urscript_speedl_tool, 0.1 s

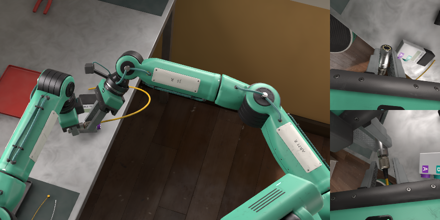R -167 1210 792, -54 70 -47, -27 38 88, 32. L -213 1209 775, 10 99 4, -30 -1 95, 22. Camera 1345, 3 82 57, 100 -4 0

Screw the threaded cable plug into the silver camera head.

speedl(in_tool([-0.002, -0.009, 0.005, -1.27, 0.05, -1.11]), a=5) # right
rq_move(180) # right
speedl(in_tool([-0.005, 0.000, -0.001, 0.00, 0.00, 0.00]), a=5) # left
rq_move(255) # left
